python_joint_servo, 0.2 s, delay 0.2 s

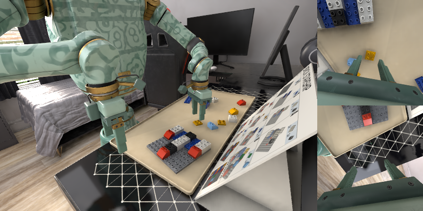R joints 55 44 -71 110 96 -109 12, 401 -199 136, -1 0 -100, 99 -10 -1, 80. L joints 42 36 -66 99 80 -103 -28, 399 181 50, 0 0 -100, -90 43 0, 47. Torso joints 389. Base. Camera 730 -321 372, -69 59 -42, 67 74 -7
right.servo_j([0.962, 0.770, -1.247, 1.921, 1.682, -1.910, 0.218])
right.gripper.move(0.080)
left.servo_j([0.733, 0.632, -1.160, 1.727, 1.403, -1.790, -0.487])
left.gripper.move(0.047)
torso.move(0.389)
base.move(0.000, 0.000, 0.000)

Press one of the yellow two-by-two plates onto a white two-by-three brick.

left.servo_j([0.696, 0.597, -1.167, 1.637, 1.324, -1.702, -0.564])
